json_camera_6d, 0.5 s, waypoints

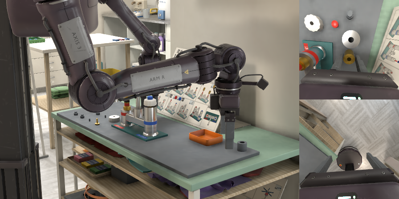R 202 97 1306, 1 97 25, -4 25 -97, 110. L 0 48 1997, 1 97 25, 80 -16 58, 40. Base. Camera 608, -2 -97 -25
{"right": {"position": [0.202, 0.097, 1.306], "rotation": [0.999, -0.003, -0.045, -0.043, 0.253, -0.966], "gripper": 0.110}, "left": {"position": [0.000, 0.048, 1.997], "rotation": [-0.602, -0.195, 0.774, 0.799, -0.164, 0.579], "gripper": 0.040}, "base": [0.000, 0.000, 0.000]}

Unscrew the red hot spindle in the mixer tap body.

{"right": {"position": [0.202, 0.097, 1.306], "rotation": [0.999, -0.004, -0.045, -0.043, 0.253, -0.967], "gripper": 0.110}, "left": {"position": [-0.001, 0.016, 1.988], "rotation": [-0.052, -0.255, 0.965, 0.999, -0.024, 0.047], "gripper": 0.046}, "base": [0.000, 0.000, 0.000]}
